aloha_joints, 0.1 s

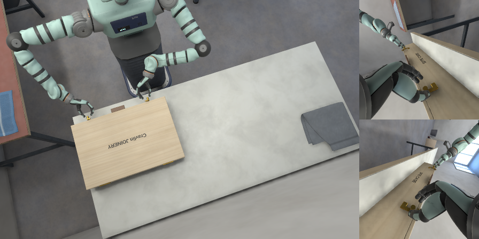R joints 26 104 -59 111 -134 -30 157, 448 -398 903, 85 0 -53, 0 100 0, 30, tips 13 18 104, 18 61 105, 4 61 105. L joints 71 37 -85 123 18 -71 34, 449 -46 902, 85 0 -53, 1 100 0, 31, tips 13 -18 104, 18 -61 105, 3 -61 105. Torso joints 235. Base. Camera 908 -4 2243, -19 7 -98, 32 95 1
[1.244, 0.641, -1.482, 2.138, 0.307, -1.233, 0.588, 0.38, 0.013, -0.018, 0.104, 0.018, -0.061, 0.105, 0.003, -0.061, 0.105, 0.450, 1.822, -1.027, 1.945, -2.345, -0.521, 2.747, 0.37, 0.013, 0.018, 0.104, 0.018, 0.061, 0.105, 0.004, 0.061, 0.105, 0.235, 0.000, 0.000, 0.000]

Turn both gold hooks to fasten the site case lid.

[1.231, 0.635, -1.481, 2.183, 0.321, -1.295, 0.601, 0.46, 0.013, -0.015, 0.104, 0.018, -0.063, 0.105, 0.003, -0.063, 0.105, 0.412, 1.868, -1.025, 1.987, -2.263, -0.553, 2.682, 0.44, 0.013, 0.016, 0.104, 0.018, 0.063, 0.105, 0.004, 0.063, 0.105, 0.235, 0.000, 0.000, 0.000]
